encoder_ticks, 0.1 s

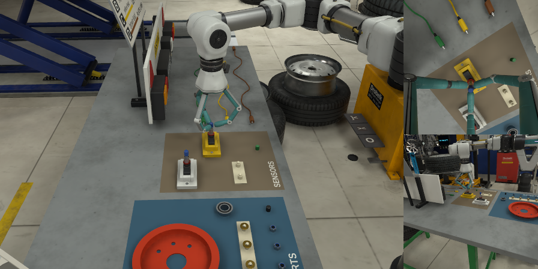R joints 90 80 -86 103 -91 89 86, 460 -410 50, 0 0 -100, -45 89 0, 15, tips 0 -14 167, 12 7 167, -12 7 168. Torso joints 289. Base. Camera 526 481 652, -3 -83 -56, -100 5 -1
3069,2956,1071,3219,1009,3065,3027,15,0,-14,167,12,7,167,-12,7,168,289,0,0,2048

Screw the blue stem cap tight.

3057,2958,1086,3221,1007,3064,2635,15,0,-14,167,12,7,167,-12,6,168,289,0,0,2048
